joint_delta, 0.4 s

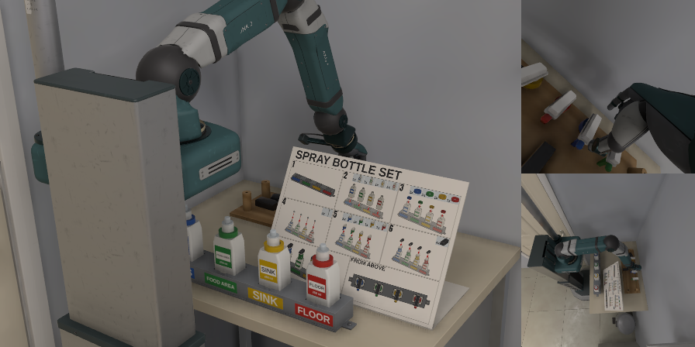R joints 5 65 94 -17 -5, 655 -40 110, 0 -6 -100, 100 -1 0, 46, tips 15 5 124, 15 89 126, 6 43 74. Torso joints 864. Base. Camera -944 -948 889, 74 56 -38, 59 -81 -4

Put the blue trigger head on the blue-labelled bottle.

R500529481490501501t500500501i500500500m500500500 B500500500
